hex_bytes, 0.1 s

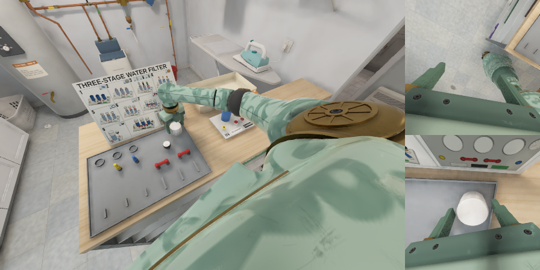R -141 532 463, -1 100 0, 71 1 70, 77. L -527 241 -196, 0 100 0, 73 0 69, 110. Base. Head -43 52. Camera 574, 0 79 61, 100 0 0

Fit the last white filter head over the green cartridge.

80280480D8008008004D9800800800800800800000800800800800800
